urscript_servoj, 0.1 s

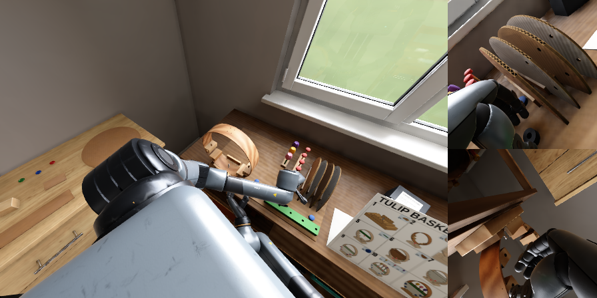R joints 23 10 -87 65 -120 -44 48, 364 215 111, 92 32 23, -30 95 -14, 20, tips 17 28 124, 25 65 125, 6 65 124, -14 66 121. L joints 21 24 -54 85 -3 -55 60, 568 64 42, 4 0 -100, -99 10 -4, 36, tips 17 -21 124, 26 -73 125, 6 -73 125, -13 -40 67. Torso joints 735. Base. Head 48 51. Camera 101 56 744, 42 46 -78, 74 -67 0
servoj([0.4029, 0.1820, -1.5109, 1.1397, -2.0912, -0.7600, 0.8303]) # right
rq_move(201) # right
set_thumb([0.017, 0.028, 0.124]) # right
set_index([0.025, 0.065, 0.125]) # right
set_middle([0.006, 0.065, 0.124]) # right
set_ring([-0.014, 0.066, 0.121]) # right
servoj([0.3672, 0.4240, -0.9491, 1.4875, -0.0521, -0.9529, 1.0549]) # left
rq_move(160) # left
set_thumb([0.017, -0.021, 0.124]) # left
set_index([0.026, -0.073, 0.125]) # left
set_middle([0.006, -0.073, 0.125]) # left
set_ring([-0.013, -0.040, 0.067]) # left
set_torso([0.735])
set_base([0.000, 0.000, 0.0000])
set_head([0.8311, 0.8916])

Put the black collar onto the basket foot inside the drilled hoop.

set_index([0.025, 0.066, 0.124]) # right
set_ring([-0.014, 0.066, 0.122]) # right
servoj([0.3648, 0.4042, -0.9556, 1.4230, -0.0753, -0.9036, 1.0705]) # left
rq_move(159) # left
set_thumb([0.017, -0.021, 0.123]) # left
set_index([0.026, -0.073, 0.124]) # left
set_middle([0.006, -0.073, 0.124]) # left
set_base([0.000, 0.000, -0.0001])
